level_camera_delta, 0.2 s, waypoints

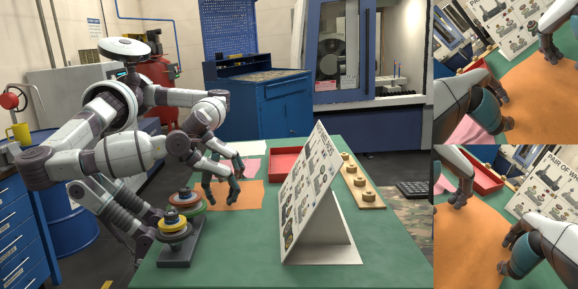R -43 515 1111, 0 100 0, 100 0 -1, 35, tips 22 30 153, 30 86 154, 6 85 154. L -14 517 1302, 0 100 0, -96 0 29, 35, tips 22 -30 153, 30 -86 155, 6 -86 154. Base. Camera 546, -3 28 96, 99 11 0

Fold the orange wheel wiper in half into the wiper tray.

R499506500500500500501t500500500i501500500m500500500 L500506500500500500499t500500500i500500500m500501500 B500500500
